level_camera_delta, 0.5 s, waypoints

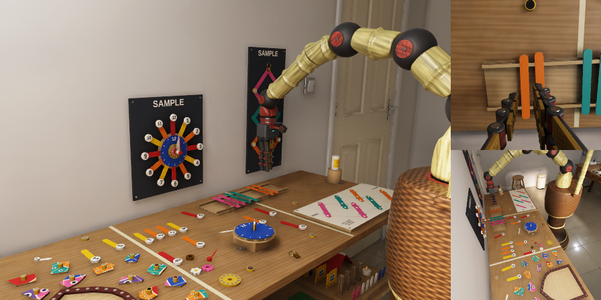R 179 405 1575, 1 100 0, -72 1 -69, 22. Base. Camera 527, 0 21 98, 100 -1 0

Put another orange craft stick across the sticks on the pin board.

R500590504501501501500 B500500500
